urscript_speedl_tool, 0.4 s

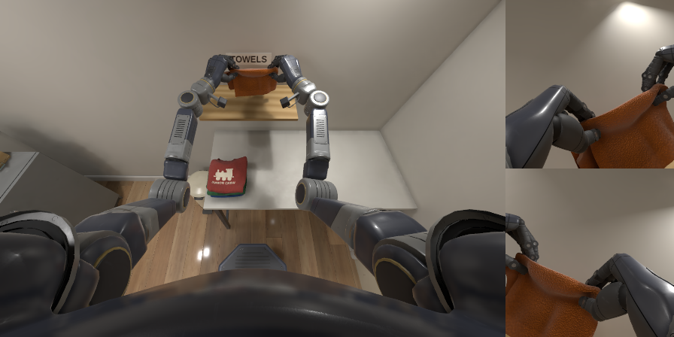R 72 374 653, -53 46 71, -15 -88 45, 4, tips 16 34 124, 19 54 126, 4 53 127, -12 49 120, -28 49 110. L -67 373 654, 52 46 72, -15 88 -45, 5, tips 16 -33 125, 21 -53 126, 5 -53 127, -12 -46 120, -28 -61 109. Base. Head 0 60. Camera 865, 0 87 50, 100 0 0

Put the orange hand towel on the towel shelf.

speedl(in_tool([-0.075, 0.044, 0.106, -0.03, 0.00, 0.01]), a=5) # right
rq_move(254) # right
set_thumb([0.000, 0.000, 0.000]) # right
set_index([0.000, 0.000, 0.000]) # right
set_middle([0.000, 0.000, 0.000]) # right
set_ring([0.000, 0.000, 0.000]) # right
set_little([0.000, 0.000, 0.000]) # right
speedl(in_tool([-0.074, -0.043, 0.103, 0.01, 0.01, 0.01]), a=5) # left
rq_move(255) # left
set_thumb([0.000, 0.000, 0.000]) # left
set_index([0.000, 0.000, 0.000]) # left
set_middle([0.000, 0.000, 0.000]) # left
set_ring([0.000, 0.000, 0.000]) # left
set_little([0.000, 0.000, 0.000]) # left
set_base([0.000, 0.000, 0.000])
set_head([0.00, 0.00])
